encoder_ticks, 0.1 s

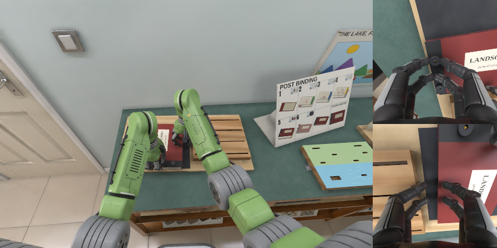R joints -21 18 38 50 134 133 64, 564 -4 50, 0 4 -100, 2 100 4, 28, tips 18 -22 147, 18 22 147, -18 22 147, -18 -22 146. L joints -11 -28 82 50 135 133 -50, 456 108 53, -1 -7 -100, 98 -22 0, 16, tips 19 16 146, 18 -16 146, -18 -6 143, -18 6 143. Torso joints 690. Base. Camera 109 -2 731, 63 -2 -77, -2 -100 0
1812,2253,2483,2615,3568,3558,2775,28,18,-22,147,18,22,147,-18,22,147,-18,-22,146,1923,1734,2985,2622,3585,3557,1485,16,19,16,146,18,-16,146,-18,-6,143,-18,6,143,690,0,0,2048

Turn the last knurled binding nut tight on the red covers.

1812,2257,2473,2618,3565,3560,2774,30,18,-21,146,18,24,147,-18,24,148,-18,-21,147,1923,1736,3003,2592,3561,3587,1150,1,18,7,142,18,-3,141,-18,-1,140,-18,1,140,689,0,0,2048
